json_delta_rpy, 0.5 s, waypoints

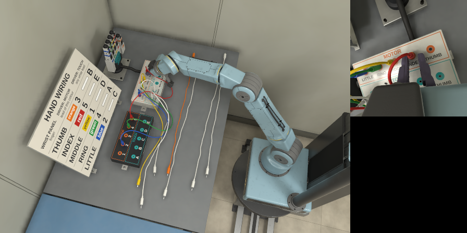R 761 -185 61, 64 -10 -76, -18 -98 -1, 19. Base. Camera 468 594 1296, 9 -43 -90, -97 -23 1

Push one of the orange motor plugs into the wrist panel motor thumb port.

{"arm": {"position": {"x": -18.8, "y": 5.5, "z": 24.7}, "rotation": {"roll": -1.2, "pitch": 1.4, "yaw": 1.5}}}
